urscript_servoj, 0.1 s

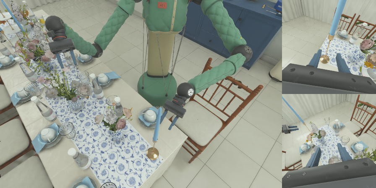R joints 29 37 18 109 -120 96 163, 780 -549 425, 71 33 -62, 44 -90 1, 54. L joints 66 27 -75 86 -146 36 40, 1001 -39 225, 74 -49 -47, -55 -83 -1, 47. Torso joints 726. Camera 1365 -143 954, -61 -3 -79, -5 100 -1
servoj([0.5114, 0.6417, 0.3065, 1.9011, -2.1027, 1.6724, 2.8367]) # right
rq_move(130) # right
servoj([1.1530, 0.4754, -1.3168, 1.5007, -2.5514, 0.6306, 0.6916]) # left
rq_move(146) # left
set_torso([0.726])

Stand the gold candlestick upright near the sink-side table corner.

servoj([0.5120, 0.6415, 0.3050, 1.8991, -2.1035, 1.6718, 2.8359]) # right
servoj([1.1522, 0.5032, -1.3089, 1.5457, -2.5408, 0.6406, 0.6915]) # left
